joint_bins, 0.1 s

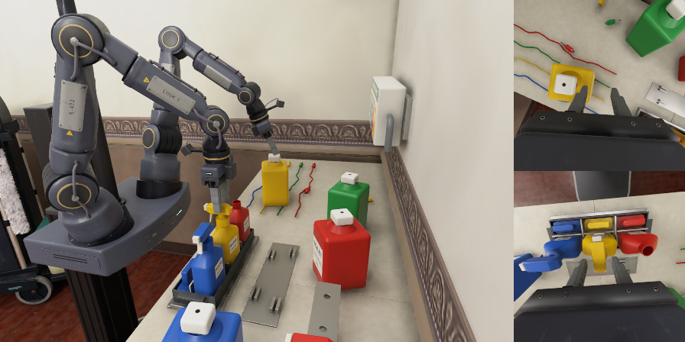R joints -48 30 -23 109 -8 52 -148, 386 -52 219, 0 0 -100, -1 100 0, 46. L joints -19 7 -31 115 -31 36 27, 438 342 252, 35 13 -93, 35 -94 0, 43. Torso joints 584. Base. Camera 707 -747 593, -28 89 -35, 96 28 -4

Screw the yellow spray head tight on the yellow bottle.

127 130 125 129 130 126 125 14 128 128 128 128 128 128 128 100 128 128 128 128
